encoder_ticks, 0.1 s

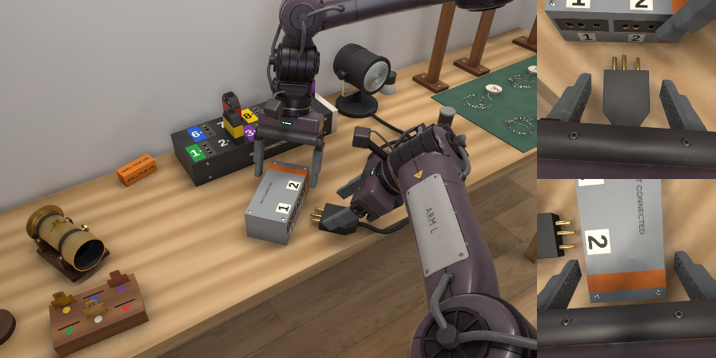R joints 63 49 -72 69 -74 4 -161, 548 -275 56, 2 34 -94, 100 -6 0, 97. L joints 47 -12 -89 71 -30 -77 -68, 440 -226 43, 64 -9 -76, -14 -99 0, 71. Torso joints 684. Camera 389 320 600, 23 -71 -67, -96 -27 -5
2770,2600,1225,2831,1207,2090,220,97,2580,1906,1038,2856,1711,1174,1279,71,684

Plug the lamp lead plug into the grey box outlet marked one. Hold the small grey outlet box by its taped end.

2774,2590,1168,2816,1260,2111,222,97,2588,1908,1006,2835,1731,1214,1283,71,685
